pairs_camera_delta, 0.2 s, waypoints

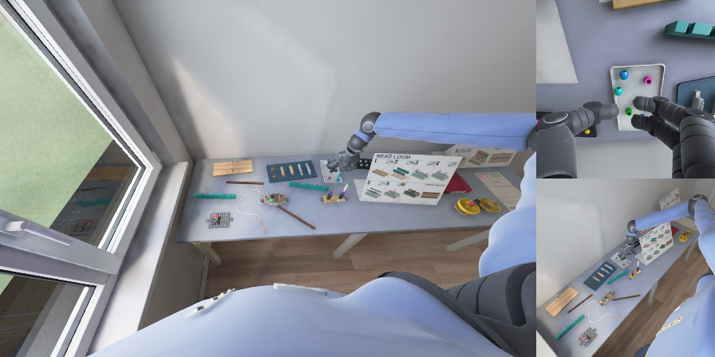R 405 -53 1021, 3 41 91, -99 -11 8, 19, tips 0 -21 159, 15 20 160, -15 19 160. Camera 845, -1 -61 -79

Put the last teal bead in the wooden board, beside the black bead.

position x=+15 y=+7 z=+19 rotation rx=-1.2 ry=+0.1 rz=+0.4 grip=+1 thumb thumb_x=+0 thumb_y=+1 thumb_z=+0 index index_x=+0 index_y=+0 index_z=+0 middle middle_x=+0 middle_y=-1 middle_z=+0
